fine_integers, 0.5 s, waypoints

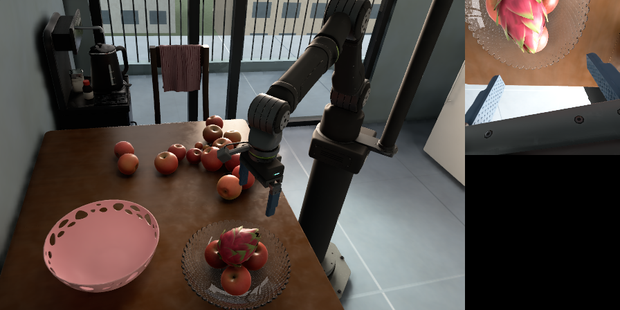R 53 659 987, 0 1 -100, 88 -48 0, 110. Camera -196 1263 1569, 38 -72 -58, -85 -52 7
5293,65850,98711,-27020,-15932,-66,11000

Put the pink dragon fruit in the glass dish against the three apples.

5289,65726,98735,-27070,-15962,8,11000
